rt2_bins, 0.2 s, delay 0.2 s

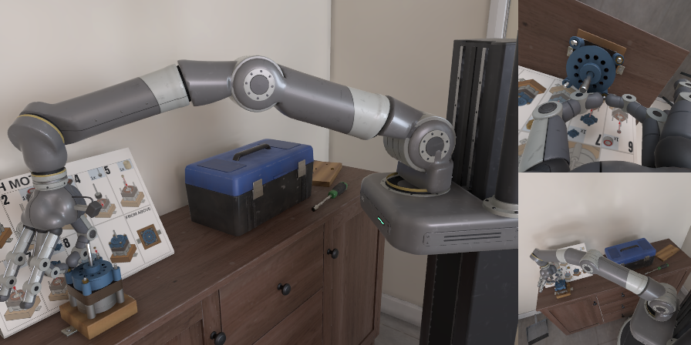R 803 111 114, 0 0 -100, 47 88 0, 3, tips 0 -15 158, 30 118 163, 0 11 160, -30 118 163. Base. Camera 473 915 555, -7 -95 -31, -100 8 -3

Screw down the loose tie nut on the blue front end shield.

0 128 128 128 128 128 126 244 128 128 128 128 129 128 128 128 128 128 129 127 128 128 128
